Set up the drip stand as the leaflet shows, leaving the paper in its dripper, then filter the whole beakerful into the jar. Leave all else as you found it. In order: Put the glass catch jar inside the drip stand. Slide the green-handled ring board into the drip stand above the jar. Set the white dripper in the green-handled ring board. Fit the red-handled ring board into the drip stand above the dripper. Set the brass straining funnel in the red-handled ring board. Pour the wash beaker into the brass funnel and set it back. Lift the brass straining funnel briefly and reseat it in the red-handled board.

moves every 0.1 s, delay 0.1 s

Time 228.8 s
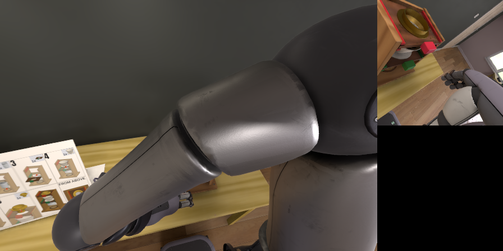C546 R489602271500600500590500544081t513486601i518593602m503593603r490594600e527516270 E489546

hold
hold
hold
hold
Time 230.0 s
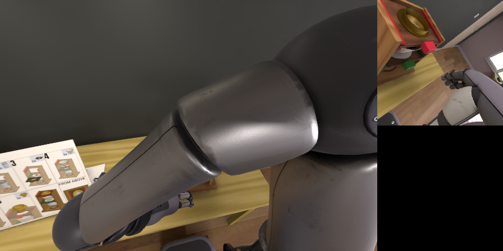C546 R489602271500600500590500544081t513486601i518593602m503593603r490594600e527516270 E489546

hold
hold
hold
hold
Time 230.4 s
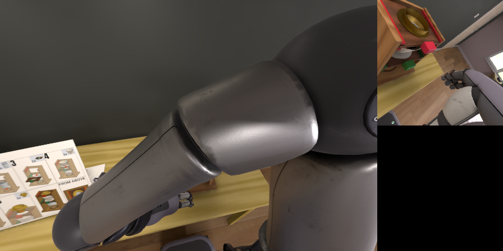C546 R489602271500600500590500544081t513486601i518593602m503593603r490594600e527516270 E489546

done
